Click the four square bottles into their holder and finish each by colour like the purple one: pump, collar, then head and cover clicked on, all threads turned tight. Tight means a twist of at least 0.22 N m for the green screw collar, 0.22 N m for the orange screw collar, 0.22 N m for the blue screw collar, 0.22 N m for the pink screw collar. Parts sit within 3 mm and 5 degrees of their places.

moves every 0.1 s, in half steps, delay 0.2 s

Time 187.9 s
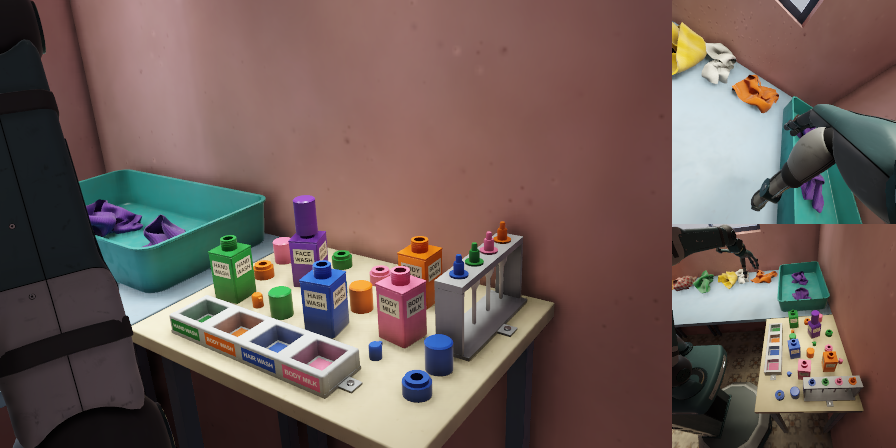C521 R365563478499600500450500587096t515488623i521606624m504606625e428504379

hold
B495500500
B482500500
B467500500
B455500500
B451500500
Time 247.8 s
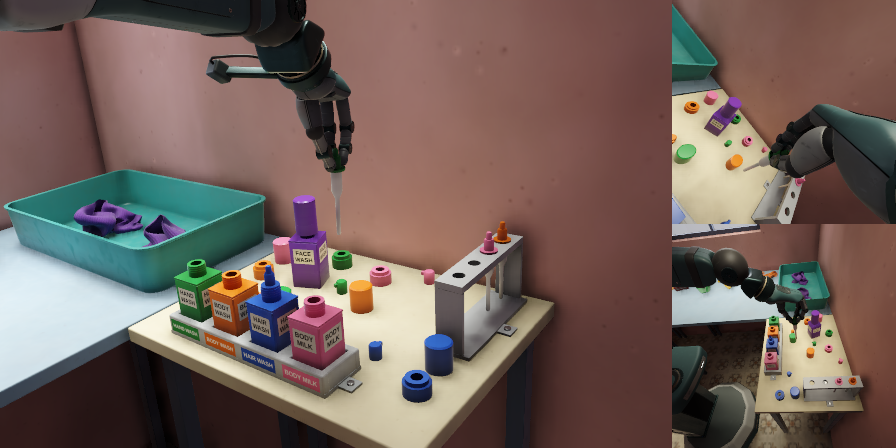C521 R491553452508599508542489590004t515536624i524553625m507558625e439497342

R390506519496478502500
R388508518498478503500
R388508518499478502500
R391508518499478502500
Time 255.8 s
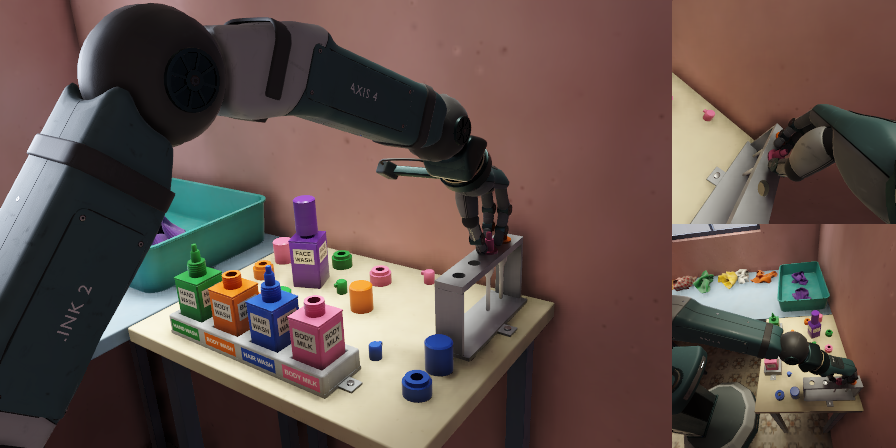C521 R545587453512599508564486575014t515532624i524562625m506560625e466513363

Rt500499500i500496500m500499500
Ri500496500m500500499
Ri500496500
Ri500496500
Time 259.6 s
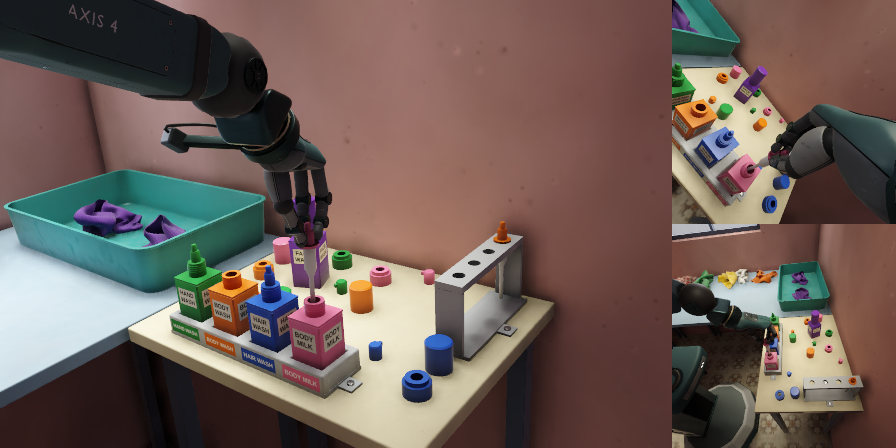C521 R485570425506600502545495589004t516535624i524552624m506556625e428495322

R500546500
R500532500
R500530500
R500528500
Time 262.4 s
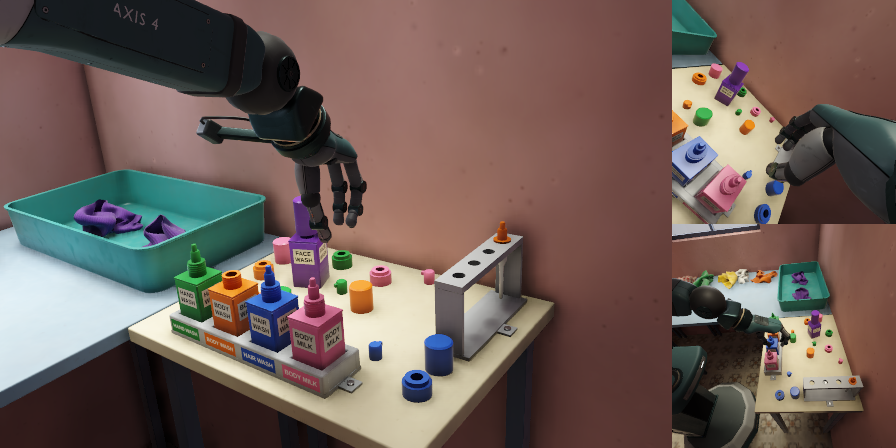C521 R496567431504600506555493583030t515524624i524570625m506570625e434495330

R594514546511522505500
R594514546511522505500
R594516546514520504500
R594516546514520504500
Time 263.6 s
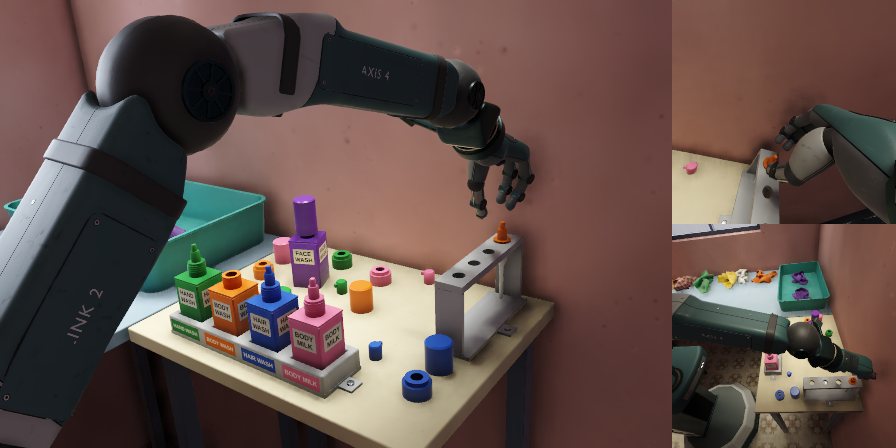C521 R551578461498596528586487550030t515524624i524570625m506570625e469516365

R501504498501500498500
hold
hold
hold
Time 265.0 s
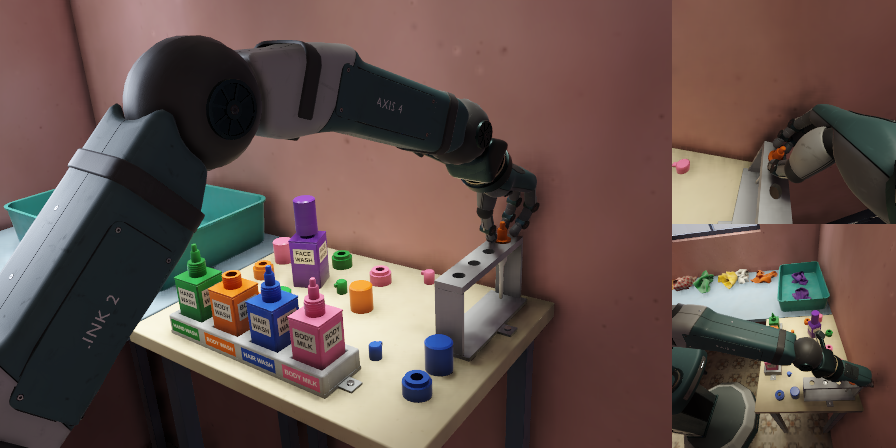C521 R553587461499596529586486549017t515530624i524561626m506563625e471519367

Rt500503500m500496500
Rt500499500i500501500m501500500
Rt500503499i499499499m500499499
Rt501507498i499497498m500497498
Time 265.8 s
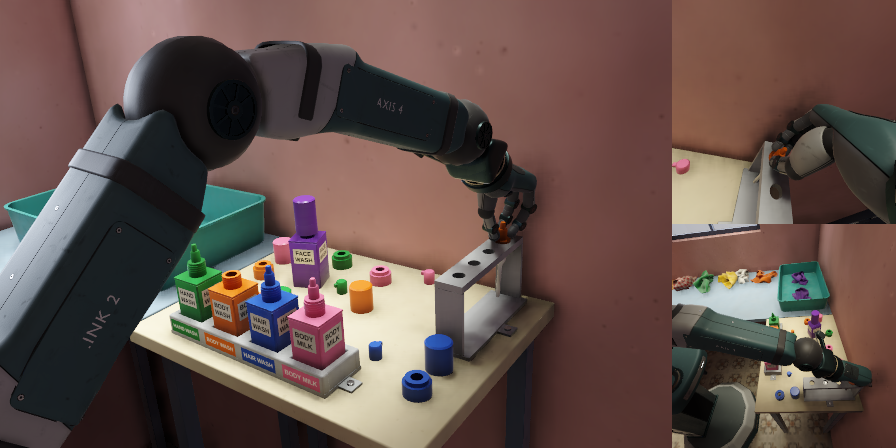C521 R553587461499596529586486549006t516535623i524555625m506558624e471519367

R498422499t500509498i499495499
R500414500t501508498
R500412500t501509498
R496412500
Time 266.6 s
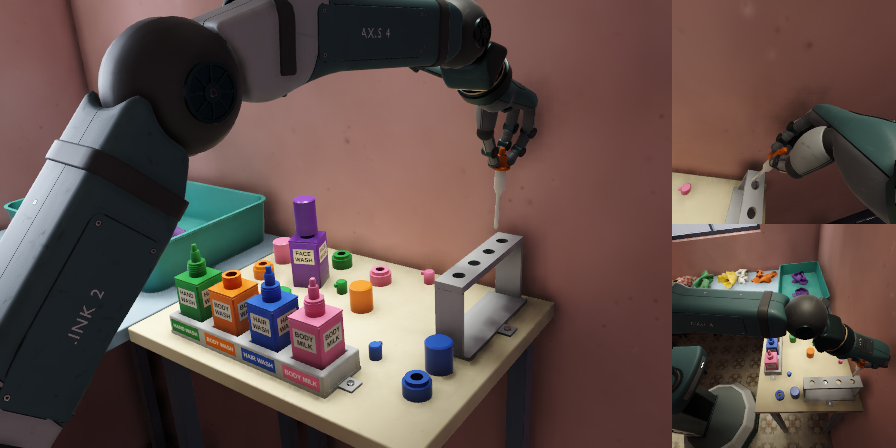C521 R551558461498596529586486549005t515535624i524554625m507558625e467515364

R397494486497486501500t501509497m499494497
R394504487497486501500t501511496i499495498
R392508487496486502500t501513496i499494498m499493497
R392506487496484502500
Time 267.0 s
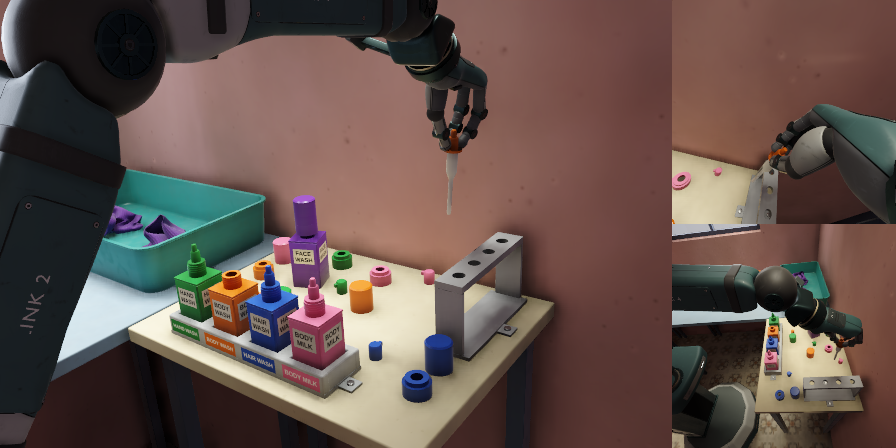C521 R532551458496596528582487556005t515535624i524554625m506558625e456505356

R392506487496484502500t501513496i498494498m500492497
R392508487496482502500t501513496i498494498
R391506489496482500500
R391506489497480501500
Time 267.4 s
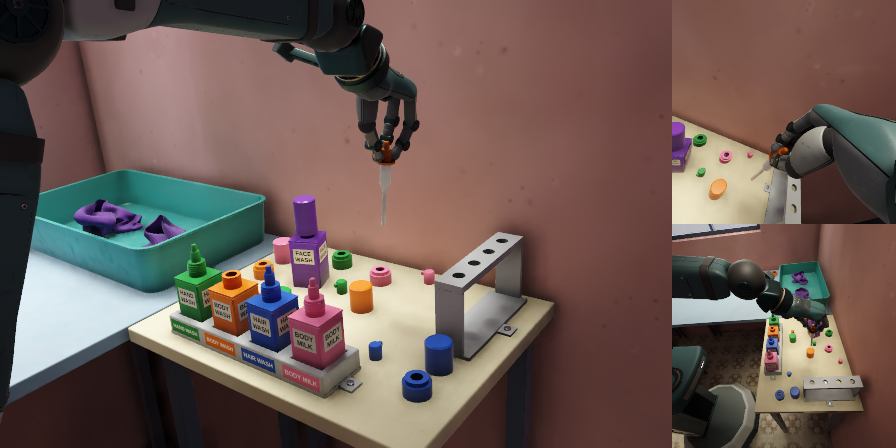C521 R509553455493597525575489565004t516536624i524553625m506558625e444499347

R389506488496480502500
R389506488494480501500
R392508487496478500500
R395510489497478501500
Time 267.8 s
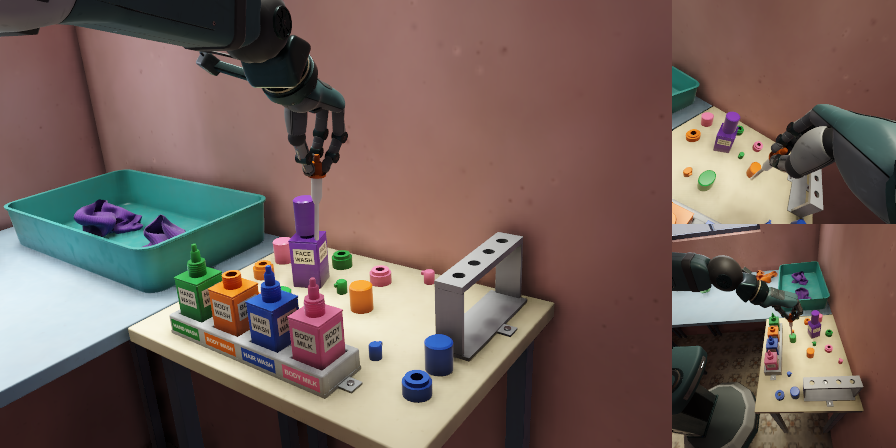C521 R485555451490597521565490576004t515536624i523553625m506558625e436496337

R406512491497482501500
R421514494497484501500
R446512496497488501500
R469510499
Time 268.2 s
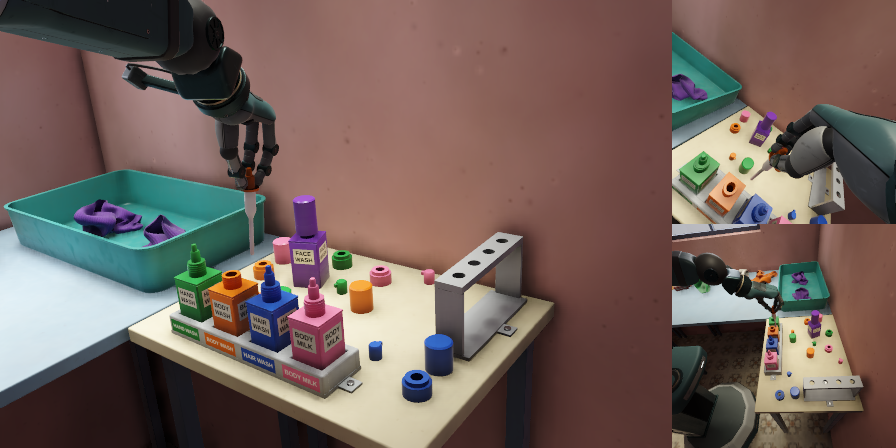C521 R464557448487598517552492585004t515536624i523553625m506558625e431495330

R486508500
hold
R497500501500500500500
R499500502
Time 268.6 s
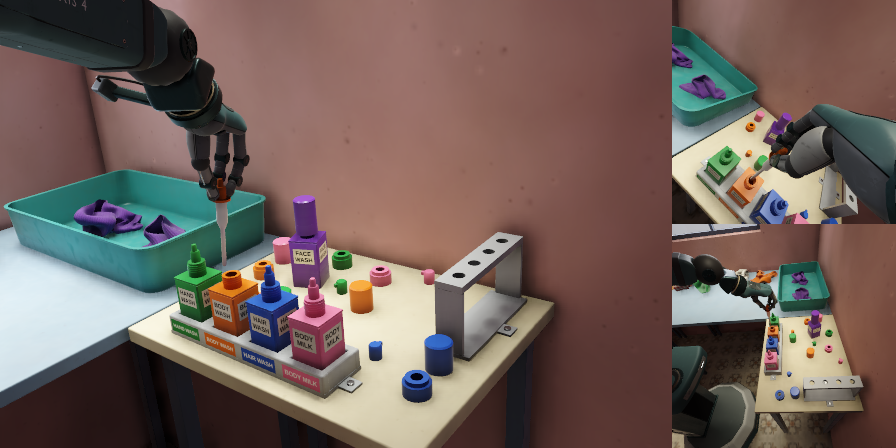C521 R456560447486598516548493588004t515536624i523553625m506558625e431495328

hold
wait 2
R500506500500494496500
R499510502502488489500
R497510501502488489500
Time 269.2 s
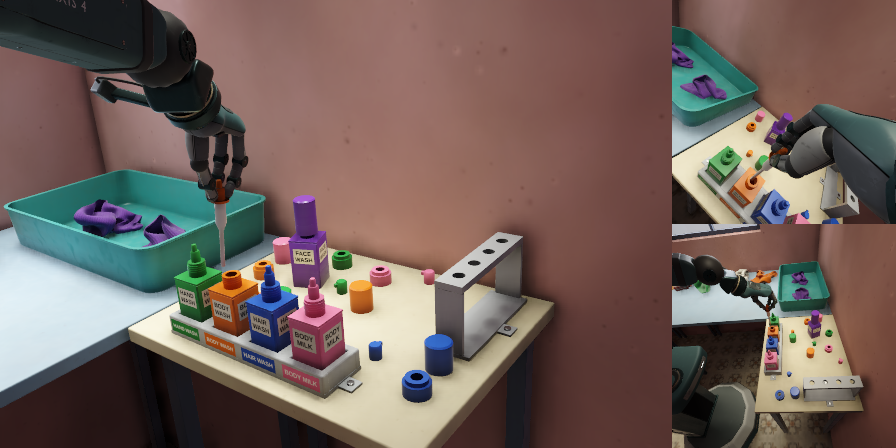C521 R456560447486598516547493588004t516536624i523553625m506558625e431495328

R497512501501490491500
R500530500502494494500
R500550500
R500562500500500500500
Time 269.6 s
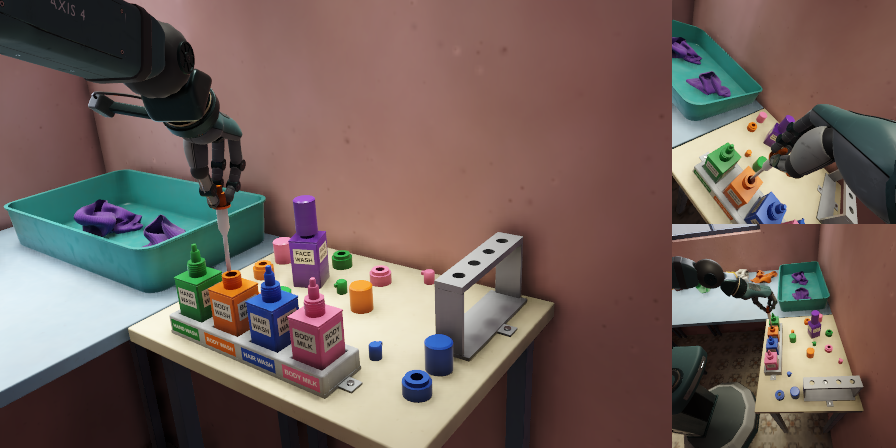C521 R456562448492598516539489591004t516536624i523553625m506558625e431495328

R500566500t500514495m500491496
R500558500
R500546500
R500536500
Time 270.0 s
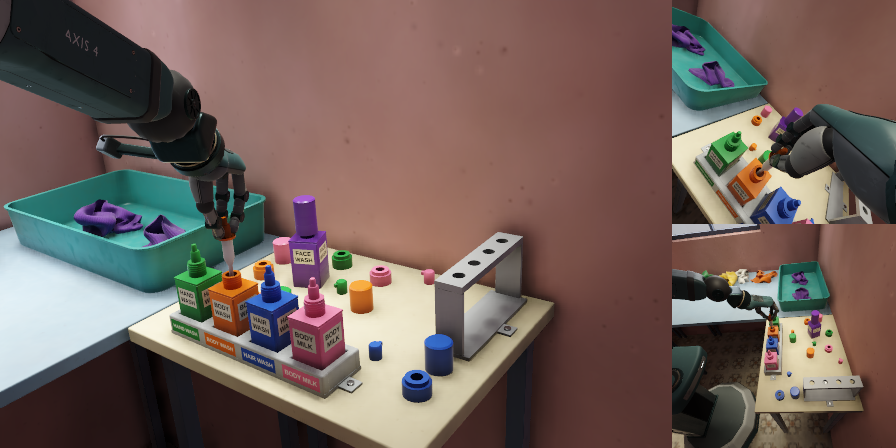C521 R456575448493598516538488592004t515536624i523553625m506558625e432495332

R500528500
R500528500t500511496i499496498m499492496
R500526500t500509497i499497499m499493497
R500514500
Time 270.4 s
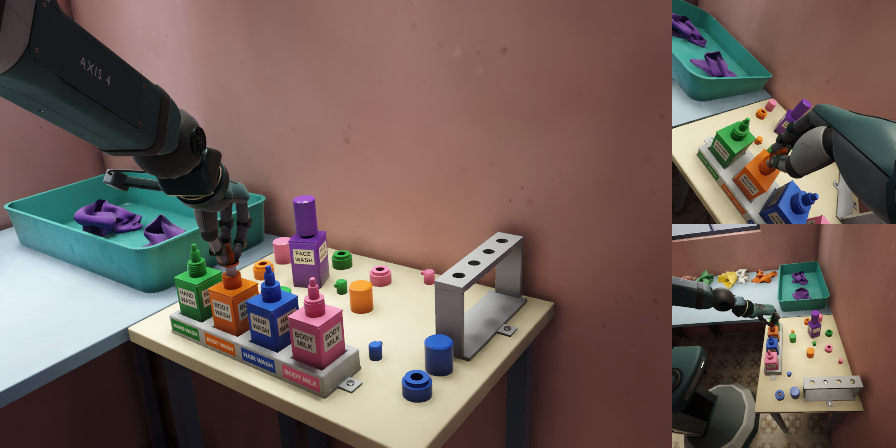C521 R456583448493598516539488592004t515536624i523553625m507558625e432496335

hold
Rt500511497
Rt500510497
Rt500508498m500495498
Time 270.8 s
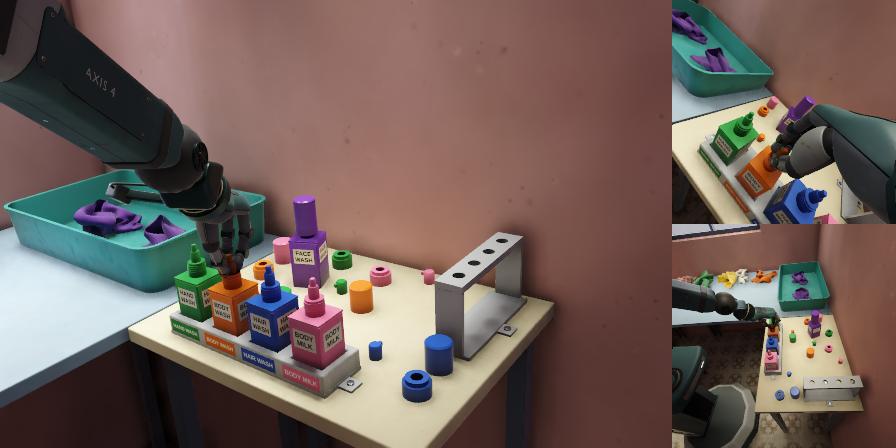C521 R456586448493598516539488591004t515536624i523553625m506557625e433496337

Rt500503499i500499499m500498499
R500504500t500499500i500501500m500501500
Rt500497500i500503500m500503500
Rt500495500i500505500m500505500
R500502500t500482500i501519500m500518500
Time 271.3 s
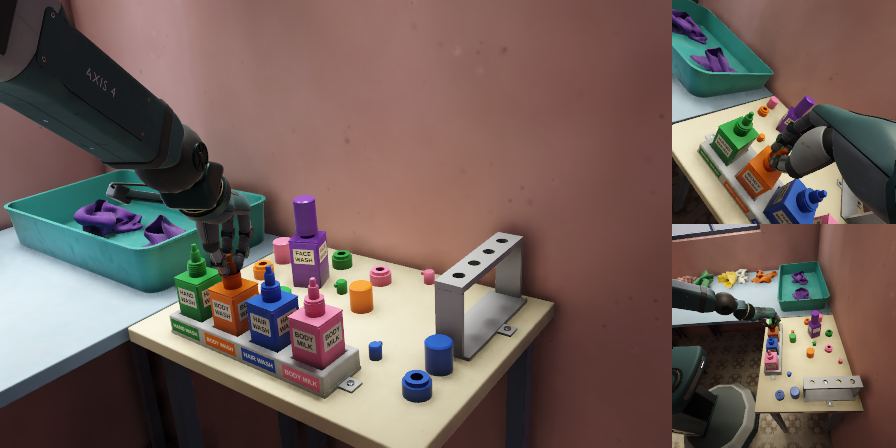C521 R456586448493598516539488591006t515535624i524553625m506558625e433496337

Rt500472499i500528499m500526499
Rt500479500i500522500m500519500
Rt500492500i499510500m500507500
Rt500501501
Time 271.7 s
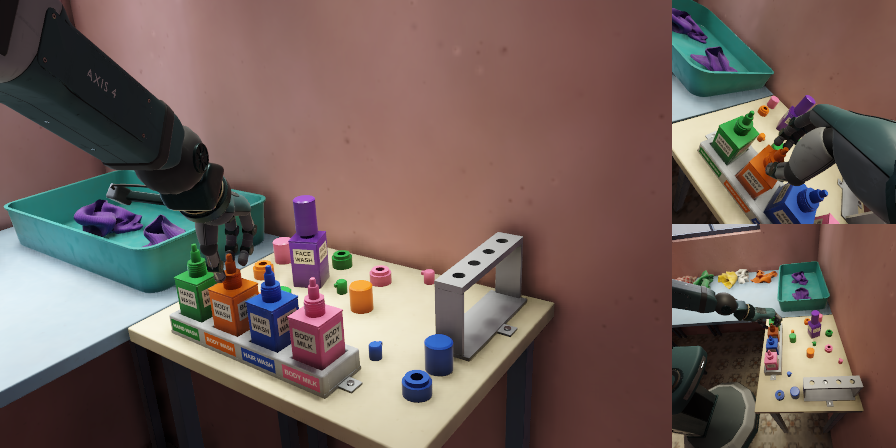C521 R456587448493598516539488592039t515519624i524571625m506575625e433496337

R500494500t500503500m500498500
R501472503
R501446506498498499500
R501432517498494496500
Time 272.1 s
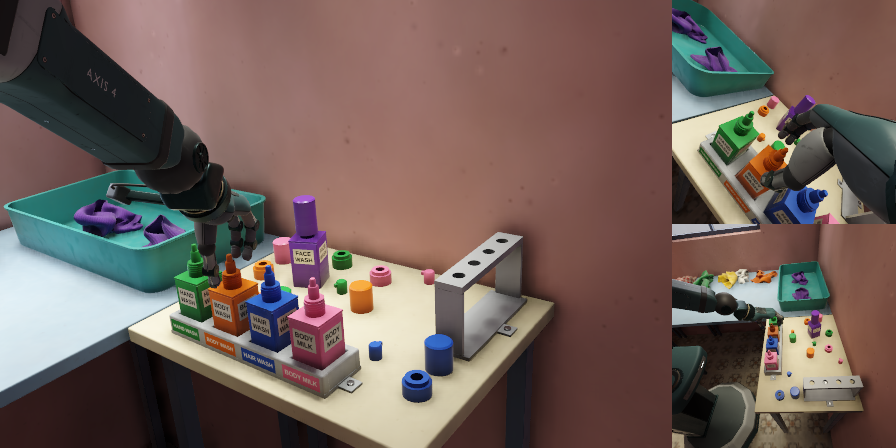C521 R456586448493598516539488592056t515511625i523581625m506582625e433496337

R501434536497490493500
R501468560495484490500
R502506578494478484500
R501536587492476483500
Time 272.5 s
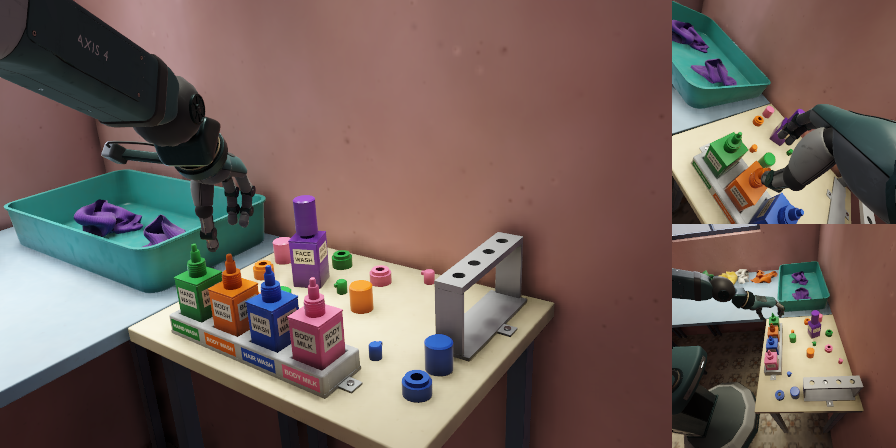C521 R456573452495599514534488593054t515512624i523581625m506582625e432496336

R500552588492476483500
R501558587495476482500
R500560585495476482500
R500560585495476482500
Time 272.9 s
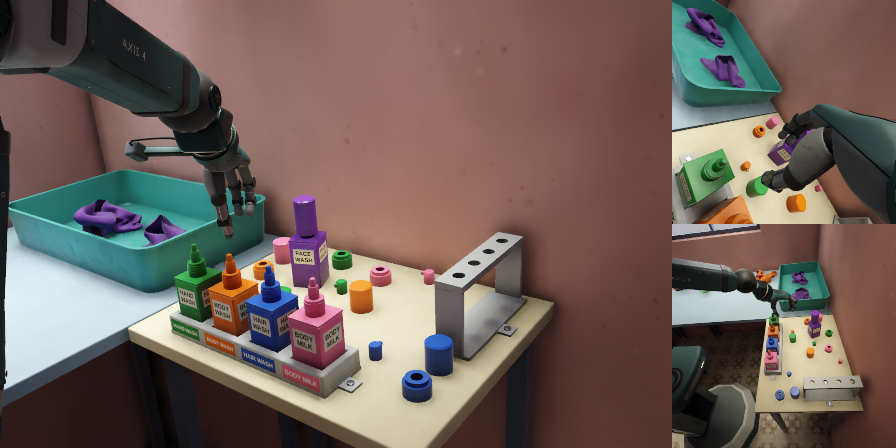C521 R457579470505600507516492598054t515512624i523581625m506582625e436501355

R500560585494476484500
R500560581495478485500
R500562574495480485500
R503560559498482489500
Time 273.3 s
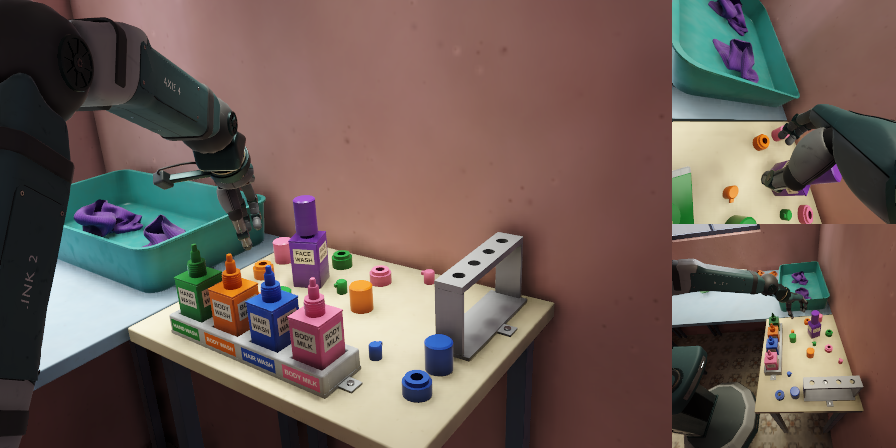C521 R457590486515599504499496600054t515512624i523581625m506582625e439512375

R501554543498488492500
R499538523500494496500
R499522509501496498500
R499510502
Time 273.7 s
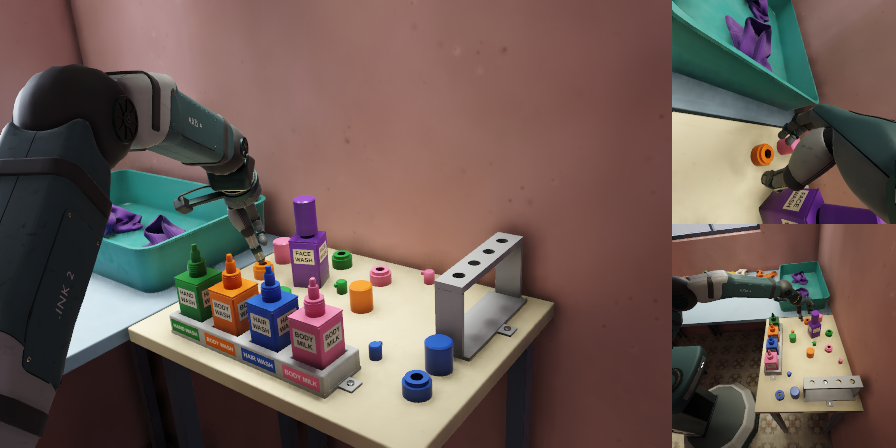C521 R458605501524597503484501599054t515512624i523581625m506582625e440525389

R500504500
hold
hold
hold
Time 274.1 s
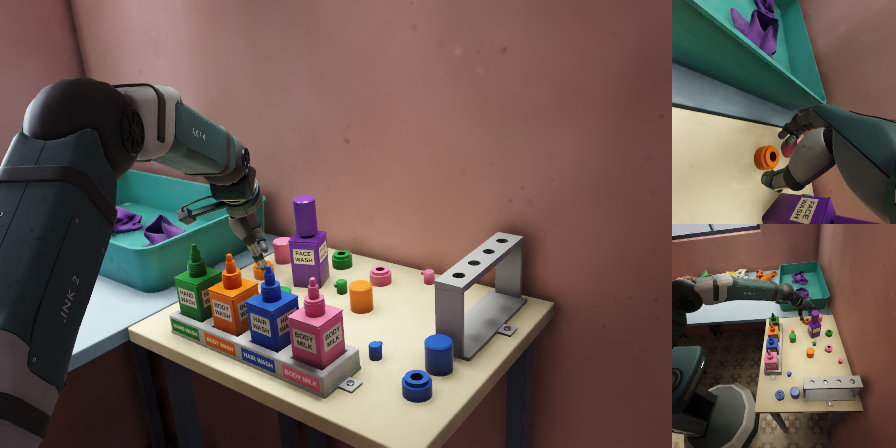C521 R458608503525597503483501598054t515512624i523581625m506582625e440527390

R500512500500500500500t500505500i501495500m500496500
R501524498
R501528498i500495500m500495500
R501522498t500504500i500495500m500496500
R501512498t500504500i500495500m500496500
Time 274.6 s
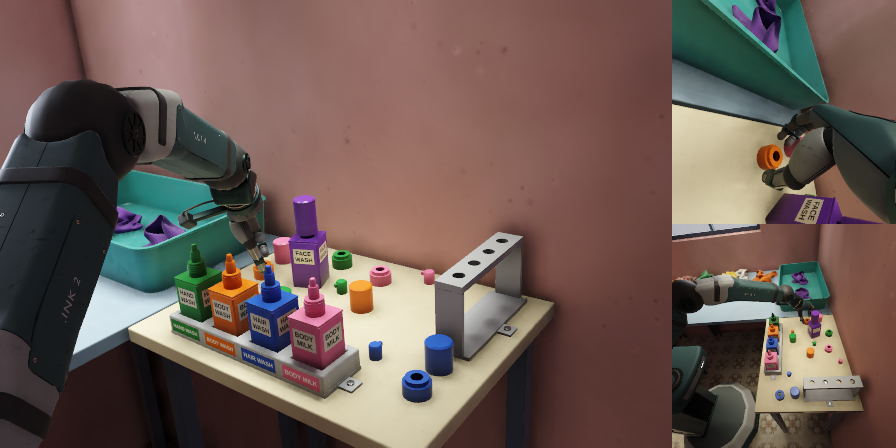C521 R458611503525597504483501599048t515515624i524578625m506579625e440528391

Ri500495500m500496500
Rt500504500i500496500m500496500
Rt500504500i500495500m500496500
Rt500504500i500496500m500496500
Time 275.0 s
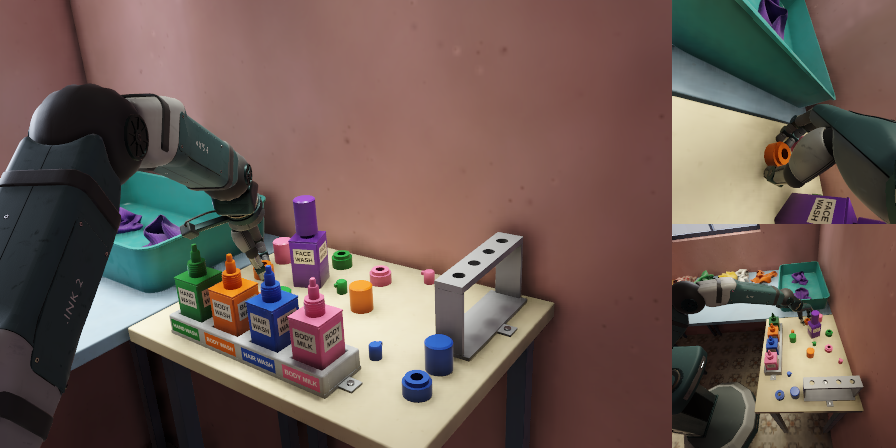C521 R458614502525597503483501599038t515519624i524572625m506574625e440529392

Rt500501500i500498500m500496500
Rt500499500i500501500m500496500
Rt500504500i499498500m501500500
Rt500509498i499496499m500499499
R500494500t500510498
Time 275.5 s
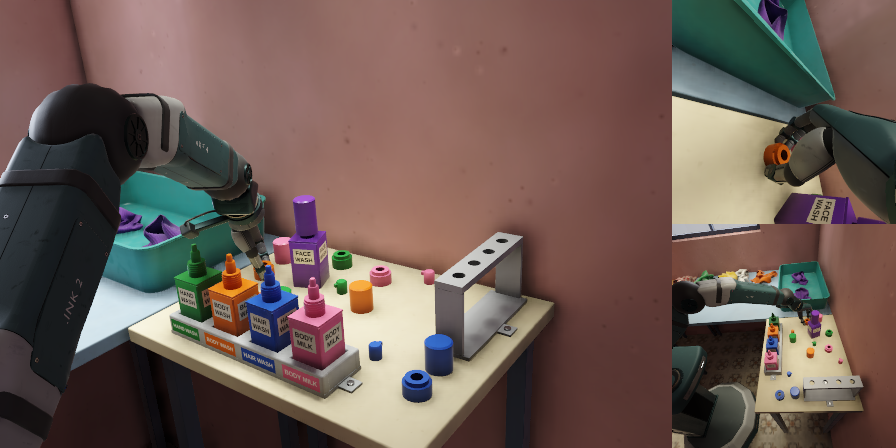C521 R458614502525597503483501599033t515521625i524568625m506569625e440529392

R499468497t500508498m500497499
R499440490t501507499i500495499m500496499
R500422474500502500500t501507499
R498416458
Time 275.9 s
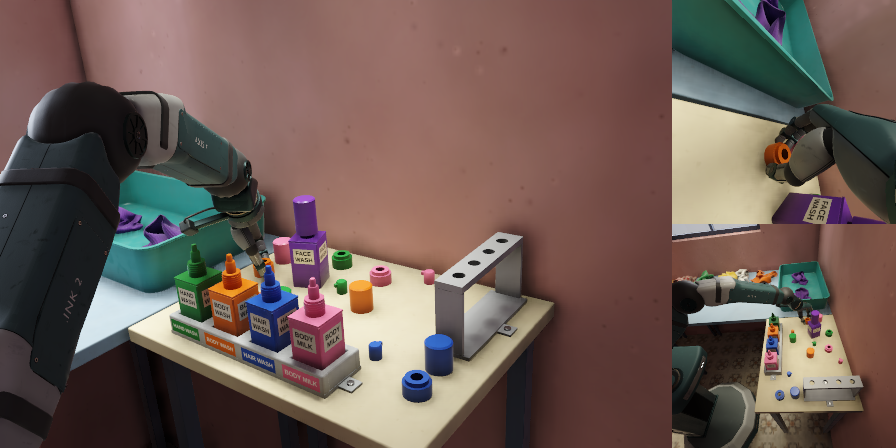C521 R458612502525597503483501599031t515523624i524568625m506570625e440528391

R497420438499504502500
R497430424t501509498i499495499m500496499
R497438412499504502500t501510498
R497444405499504502500t501511498i499494499m500495499
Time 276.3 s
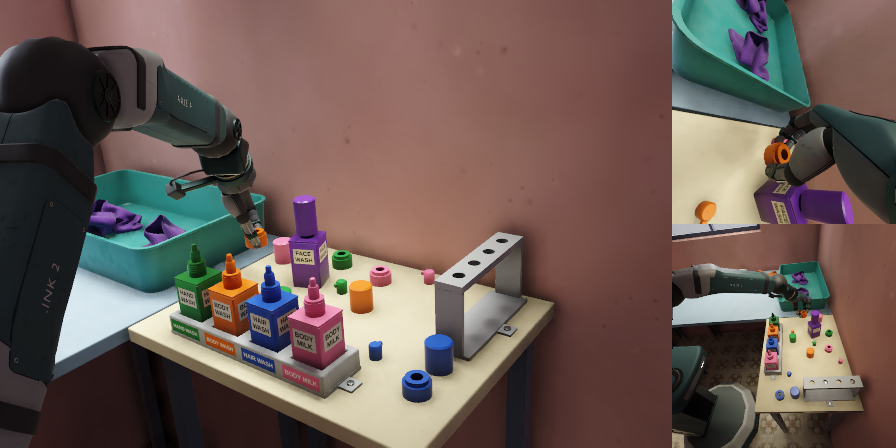C521 R458594493525597503484501599030t515523624i524568625m506569625e439516380

R499446402499506502500
R497448401499506502500
R496452402498506503500
R497462405498506503500
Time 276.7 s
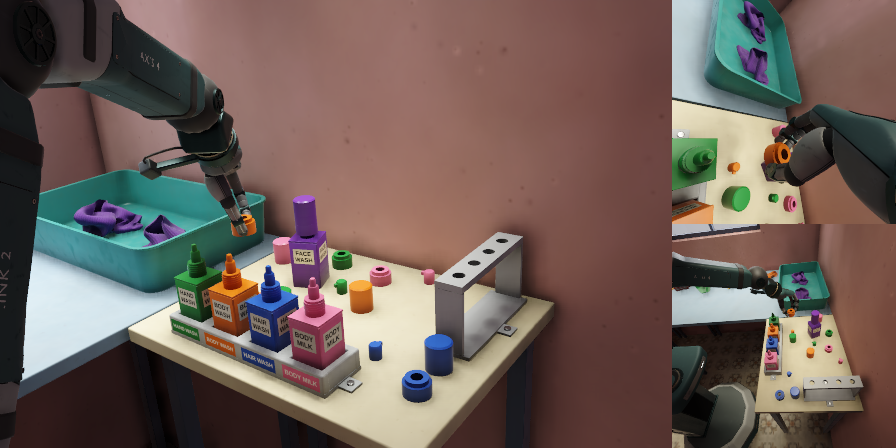C521 R457581473524597503487500599030t515523624i524568626m506569625e436503360

R498486415
R500510431497504501500
R502522461
R501522487
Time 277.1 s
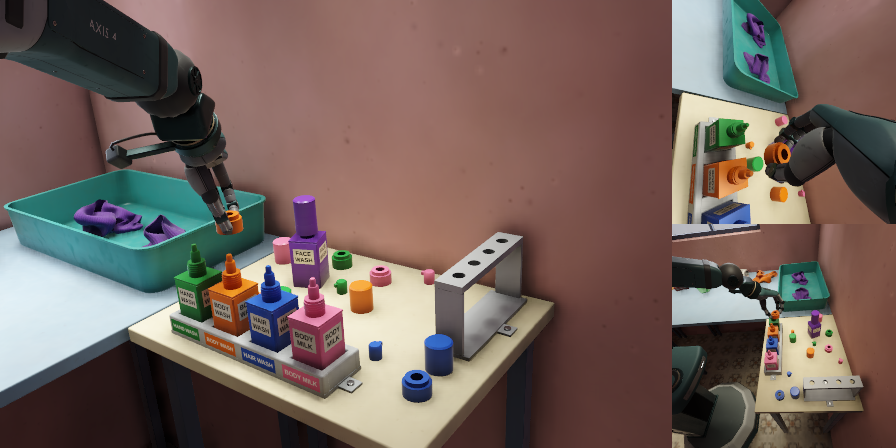C521 R456573453522597502491500600030t515523624i524568626m506569625e433496340

R499514497
R500506500500500500500
hold
hold
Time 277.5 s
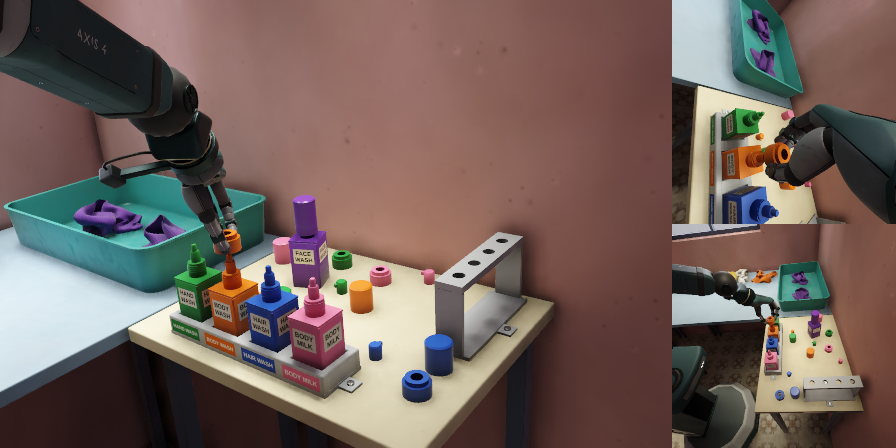C521 R456577448522598501492501600030t515523624i524568626m506569625e432496337

hold
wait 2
R498502499503498499500
R498506499507498497500
R498518499t502511498
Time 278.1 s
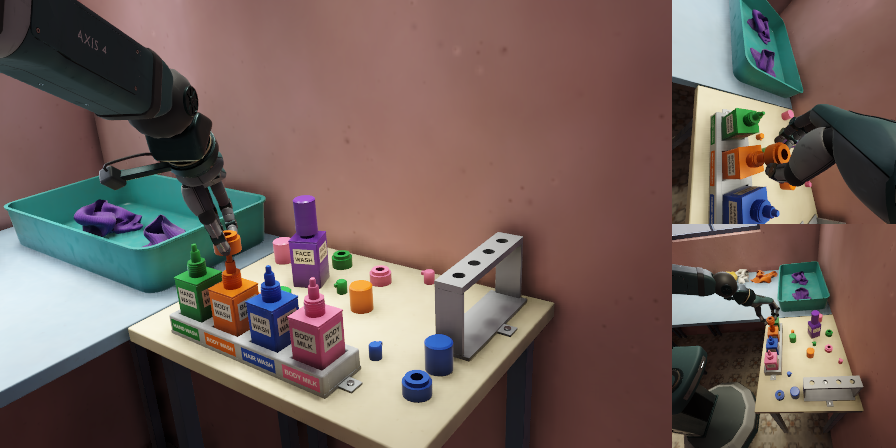C521 R456577448522598501492500600030t515523624i524568626m506569625e432496337

R500530500
R500534500
R500528500
R500524500
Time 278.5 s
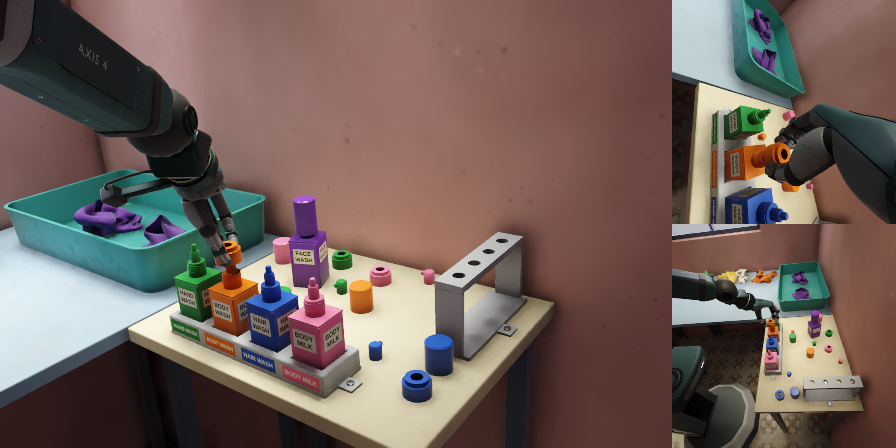C521 R455582448523597504491498600030t516523624i524568626m506569625e432496337

R500518500
R500510500
hold
hold
